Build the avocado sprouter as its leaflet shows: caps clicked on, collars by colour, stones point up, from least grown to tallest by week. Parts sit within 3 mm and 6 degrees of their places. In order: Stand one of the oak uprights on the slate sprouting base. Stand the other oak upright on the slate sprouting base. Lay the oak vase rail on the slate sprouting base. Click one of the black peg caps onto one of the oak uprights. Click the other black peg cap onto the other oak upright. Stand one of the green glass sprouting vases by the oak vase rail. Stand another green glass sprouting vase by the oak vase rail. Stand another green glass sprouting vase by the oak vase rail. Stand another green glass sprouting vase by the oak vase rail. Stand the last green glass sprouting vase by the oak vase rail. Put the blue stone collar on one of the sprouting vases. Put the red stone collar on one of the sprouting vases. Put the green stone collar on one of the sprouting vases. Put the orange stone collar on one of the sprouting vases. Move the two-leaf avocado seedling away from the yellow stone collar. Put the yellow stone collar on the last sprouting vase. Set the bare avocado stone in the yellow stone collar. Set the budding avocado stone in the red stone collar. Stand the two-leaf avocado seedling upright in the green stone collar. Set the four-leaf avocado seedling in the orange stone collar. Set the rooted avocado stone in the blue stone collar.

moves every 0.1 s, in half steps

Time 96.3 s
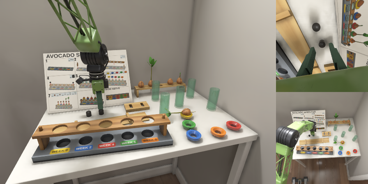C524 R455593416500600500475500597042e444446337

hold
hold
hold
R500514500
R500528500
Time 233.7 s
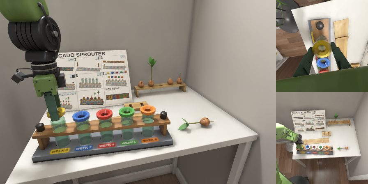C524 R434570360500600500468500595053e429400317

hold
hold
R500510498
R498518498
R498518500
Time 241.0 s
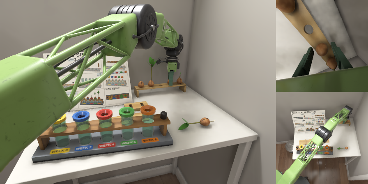C524 R549589482500600501510499600055e496504381

R500500500498500500468
hold
R500500500500500500500
R500500500
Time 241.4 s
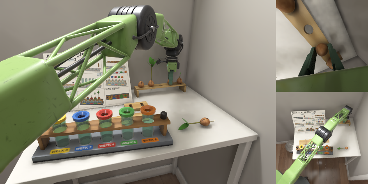C524 R549589482500600500510500600035e496504381

hold
hold
hold
hold
R500480500
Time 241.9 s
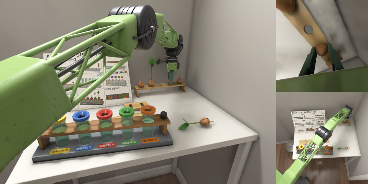C524 R549589482500600500510500600034e496504381

R500454500
R500424500
R500406500
R498396498
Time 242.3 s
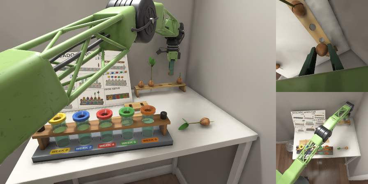C524 R549572482500600500510500600034e495499380

R495392495
R484394484500498500500
R472404470
R460432456
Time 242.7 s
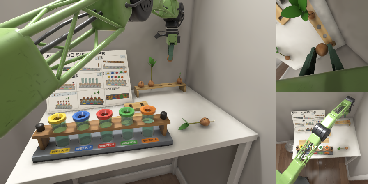C524 R544550477500600501509499600034e492484375

R452464451
R447480446498498500500
R440490437
R436504428500498502500
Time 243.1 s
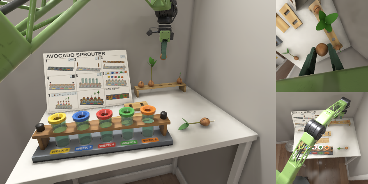C524 R532547464501600500508500600034e483459365

R430510421
R427512419
R422512420498498500500
R422512420
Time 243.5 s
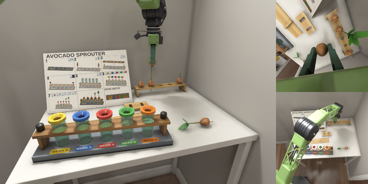C524 R516550447500600500507500600034e474439353

R425514419
R425514419500498502500
R424514421
R425512419
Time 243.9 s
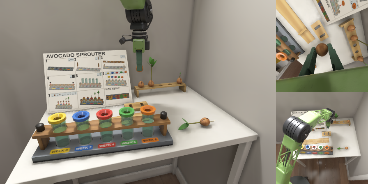C524 R499554429500600501506499600034e464425343

R425512419498498500500
R425514419
R424514421
R424514421500498500500
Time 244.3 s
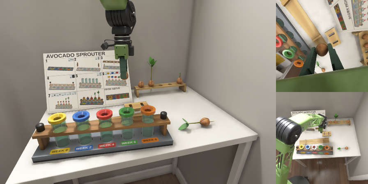C524 R485557414501600500505500600034e455415334

R424514421
R425514419498498502500
R425514419
R425514419
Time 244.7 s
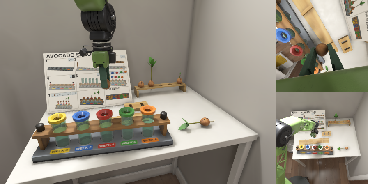C524 R466560394500600500503500600034e446407326

R425514419500498500500
R425514419
R424514421
R424514421
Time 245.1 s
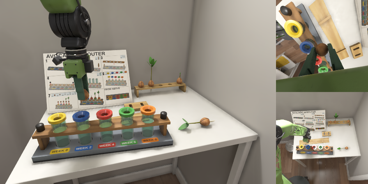C524 R449564376501600501502499600034e438401319

R426514423498498502500
R430512425
R446510442
R462506458
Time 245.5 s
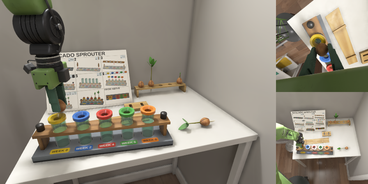C524 R436566362501600500502500600034e430398314

R481504479
R493502493
R498500500
hold
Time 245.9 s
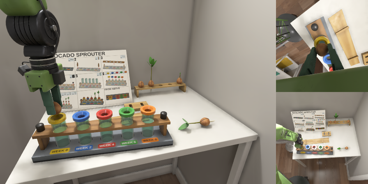C524 R434566360500600500502500600034e428398313

hold
hold
hold
R500510500
R500518498
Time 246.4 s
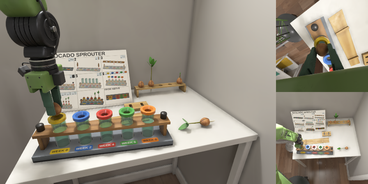C524 R434568360500600500502500600034e428398314

R500522500500500498500
R500520498
R500516500
R500512500
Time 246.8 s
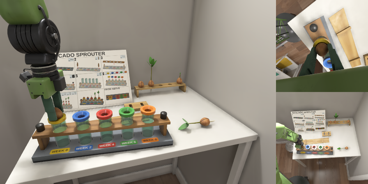C524 R434572360501600500502500600034e429400318

R500506500
hold
hold
hold
R500502500500500500510
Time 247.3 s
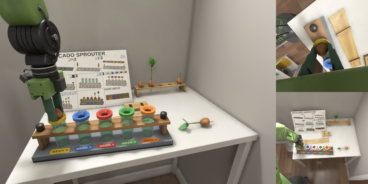C524 R434572360501600500502500600034e429401319

R500500500500500500506
hold
hold
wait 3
R500488500
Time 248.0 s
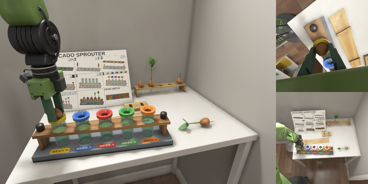C524 R434572360501600500502500600040e429401319

R500474500
R500462498
R503458505
R527460526
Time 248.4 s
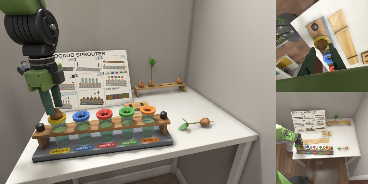C524 R434565360501600500502500600040e428397312

R551466552500498500500
R567478568500496498500
R574490573500494498500
R578498576501492496500
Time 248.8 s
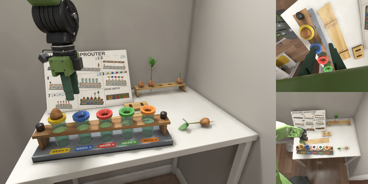C524 R448559373501600500499500600040e435398313

R580502578501492496503
R578502578501492494500
R580502576501492494503
R578502576501490494500
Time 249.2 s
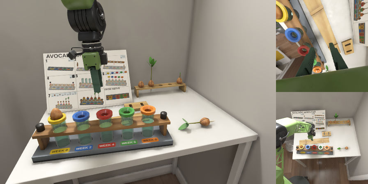C524 R465560390504600500493500600044e443404322

R578502576501490494500
R580500578503492496500
R580500578503492496504
R580502578501492494500
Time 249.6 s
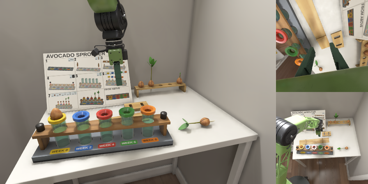C524 R483559407507600501486500599048e452412331

R578502578501490494500
R578502578503490494500
R578502576503492494503
R578502578503492494500
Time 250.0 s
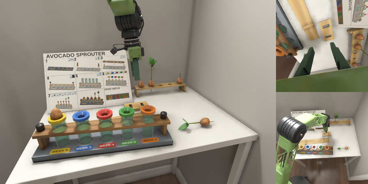C524 R500560423511599502479500598051e461422341

R580502578503490496500
R578500578503490496500
R578502578503492494503
R578502578503492494500
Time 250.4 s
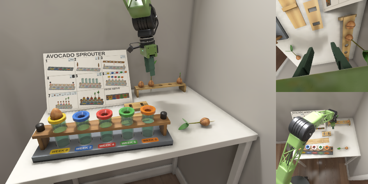C524 R517560440513599504473500596054e470433350

R578502578503490494500
R578502578503490494500
R578502578503492496500
R580502578503492496500
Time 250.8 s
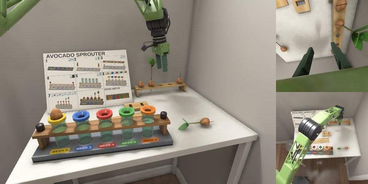C524 R534560457515599506466500594054e479448359

R580502578503492494500
R578504580503492494500
R576508577503492496500
R569520568503494496500
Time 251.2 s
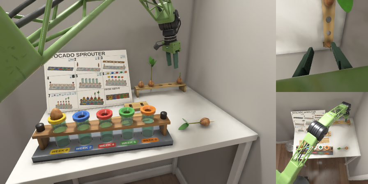C524 R551561473517598508461500592054e489470369

R560528561503496496500
R546534549
R530544531
R514536514
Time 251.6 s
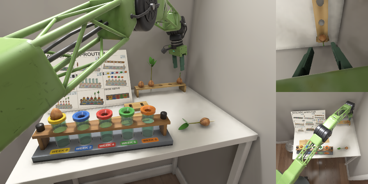C524 R562568483518598508459500591054e496492377

R503520507
hold
R500500500
hold
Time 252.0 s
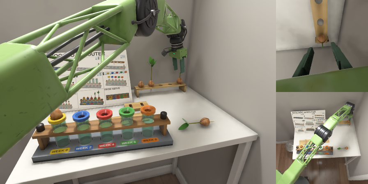C524 R562570484519598509459500591054e496494378

hold
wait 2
R502512502
R505526505
R511550506
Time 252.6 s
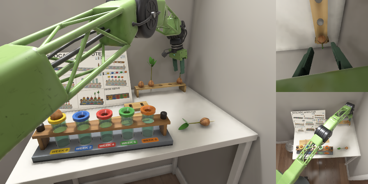C524 R562572484519598509459500591054e496496378

R513566506
R513564506
R509554505
R508534503
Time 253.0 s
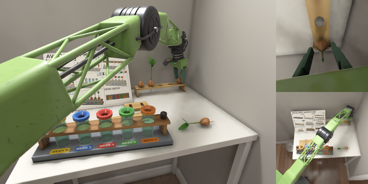C524 R565586486519598509459500591054e499506380

R504520503
hold
hold
R500500500500500500469
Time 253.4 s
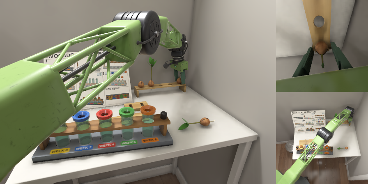C524 R566588486519598509459500591054e499508381

hold
hold
hold
hold
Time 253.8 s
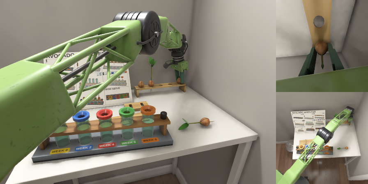C524 R566589486519598509459500591034e499508381

hold
hold
hold
R500486500
R500472500
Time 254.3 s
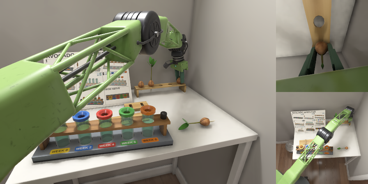C524 R566588486519598509459500591034e499508380

R500462500
R498458498
R495436493
R488414484
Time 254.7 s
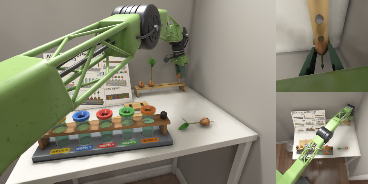C524 R566580486519598509459500591034e498502379

R476418468
R466436457
R459450448498502500500
R451466436
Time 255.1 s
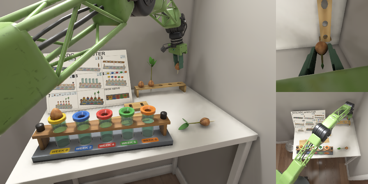C524 R559563477519598509460500591034e493478372

R444480425
R437486416500502502500
R432490411
R430494409500502502500
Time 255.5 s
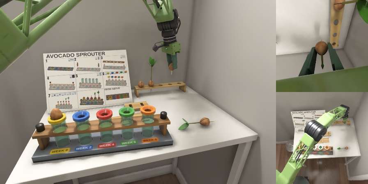C524 R545560459519598509461499592034e484452360

R430494411498504500500
R432494411
R430494411498502502500
R432494409500502502500
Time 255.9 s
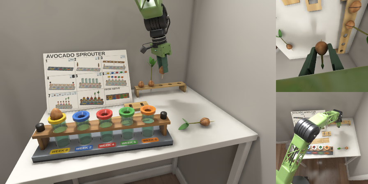C524 R530558440520598508462500593034e475434348

R432496411
R432496411498502502500
R432494411498504502500
R432494411
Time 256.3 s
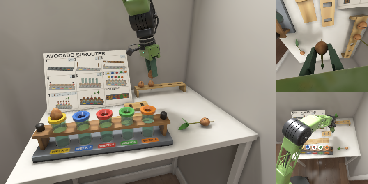C524 R515558420519598508464499593034e466420336

R432494411
R432496411498502500500
R432496413
R432494413500502500500
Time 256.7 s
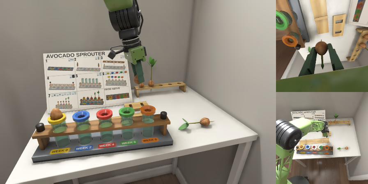C524 R500557401520598508465500594034e457409325

R432494411500504502500
R432496409
R432498411
R432500413498502500500
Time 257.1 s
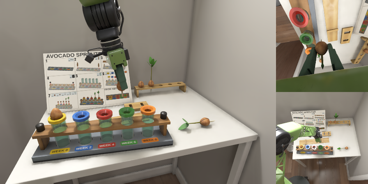C524 R485556382520598508467499594034e448400313

R437506418
R451516436
R469524459
R484518482
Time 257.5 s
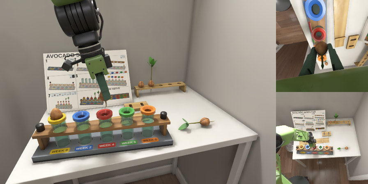C524 R475558368520598507467500595034e443397308

R495508495
hold
R500500500
hold
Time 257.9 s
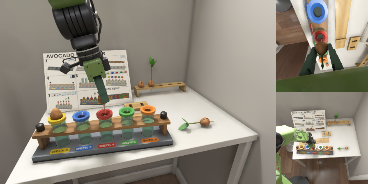C524 R473560367520598507468500595034e443397309

hold
hold
R500510500
R498520498500500502500
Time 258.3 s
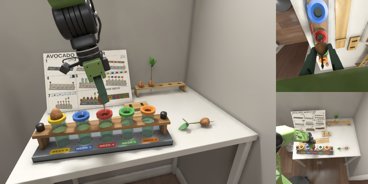C524 R473561367520598507468500595034e443397310

R498528498
R500534498
R500538500
R500536500
